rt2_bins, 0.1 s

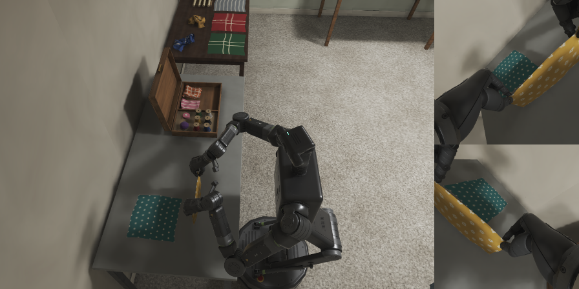R 478 -130 961, 4 1 -100, 98 18 4, 0, tips 14 36 125, 17 50 125, 6 45 63, -10 43 56, -22 42 51. L 477 82 962, 4 -1 -100, -98 21 -4, 0, tips 15 -38 125, 17 -50 125, 6 -45 63, -10 -43 56, -22 -42 51. Base. Camera 286 742 2336, 6 -62 -78, -100 -7 -2

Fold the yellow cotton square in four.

0 132 121 129 128 128 128 255 128 128 128 128 128 128 128 128 128 128 128 128 128 128 128 132 121 128 128 128 128 255 128 128 128 128 128 128 128 128 128 128 128 128 128 128 128 128 128 128
